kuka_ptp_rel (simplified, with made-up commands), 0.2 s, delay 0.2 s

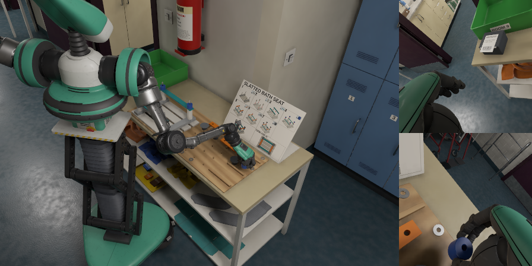R joints -27 25 39 85 -2 -69 81, 133 -673 64, -1 -1 -100, -30 -95 1, 26, tips 15 24 124, 24 65 126, 6 66 125, -10 40 60, -21 39 55. L joints 23 123 -50 138 56 -24 58, 328 378 331, 0 0 -100, -100 -1 0, 96, tips 15 12 123, 21 -106 124, 4 -106 125, -13 -107 122, -28 -104 102. Torso joints 420. Base. Camera -1022 -634 1220, 75 13 -65, 18 -98 2

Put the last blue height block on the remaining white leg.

R: PTP_REL {A1 -0.14, A2 -0.09, A3 0.11, A4 0.21, A5 0.03, A6 -0.04, A7 -0.04}
R: GRIP(11.6)
R: SET_ring({ring_x 0.1, ring_y 0.7, ring_z -1.8})
R: SET_little({little_x -0.3, little_y 1.0, little_z -0.9})
L: PTP_REL {A1 0.06, A2 0.10, A3 -0.12, A4 0.04, A5 -0.04, A6 0.11, A7 0.01}
